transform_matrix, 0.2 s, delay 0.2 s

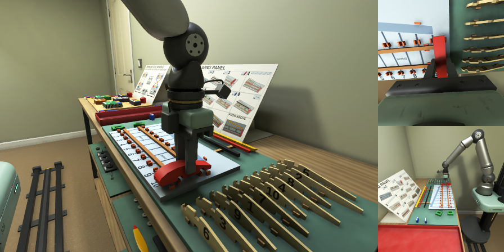R 455 -135 60, 0 0 -100, 0 -100 0, 25. Camera 265 -420 250, 54 78 -30, 82 -57 1
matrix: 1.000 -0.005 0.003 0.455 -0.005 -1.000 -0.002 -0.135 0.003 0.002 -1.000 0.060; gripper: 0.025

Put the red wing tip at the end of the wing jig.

matrix: 1.000 -0.005 0.004 0.454 -0.005 -1.000 -0.001 -0.135 0.004 0.001 -1.000 0.049; gripper: 0.000
